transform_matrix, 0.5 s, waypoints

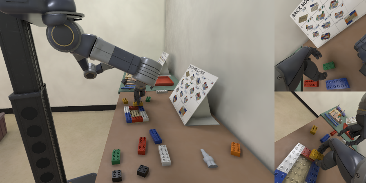R 444 105 56, 0 0 -100, 21 98 0, 25, tips 15 25 124, 23 65 125, 7 65 125, -10 43 56, -22 42 51. L 563 221 107, 0 0 -100, -95 32 0, 58, tips 15 -10 124, 23 -83 125, 6 -83 125, -10 -40 66, -21 -39 59. Base. Camera 97 -820 465, 33 89 -32, 93 -36 -3
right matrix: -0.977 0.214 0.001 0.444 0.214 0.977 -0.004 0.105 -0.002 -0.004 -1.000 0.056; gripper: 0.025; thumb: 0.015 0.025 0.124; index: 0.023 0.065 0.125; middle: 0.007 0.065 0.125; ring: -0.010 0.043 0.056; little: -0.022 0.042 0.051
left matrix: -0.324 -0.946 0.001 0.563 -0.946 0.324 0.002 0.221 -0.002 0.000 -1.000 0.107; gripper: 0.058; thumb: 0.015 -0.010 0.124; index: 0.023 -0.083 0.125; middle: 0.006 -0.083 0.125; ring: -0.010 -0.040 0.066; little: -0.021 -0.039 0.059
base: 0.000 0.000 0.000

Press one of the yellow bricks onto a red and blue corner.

right matrix: -0.977 0.213 0.003 0.444 0.213 0.977 -0.003 0.103 -0.004 -0.002 -1.000 0.055; gripper: 0.010; thumb: 0.019 0.060 0.110; index: 0.021 0.047 0.119; middle: 0.005 0.049 0.118; little: -0.021 0.042 0.050
left matrix: -0.324 -0.946 0.001 0.563 -0.946 0.324 0.003 0.221 -0.003 0.000 -1.000 0.107; little: -0.022 -0.040 0.058
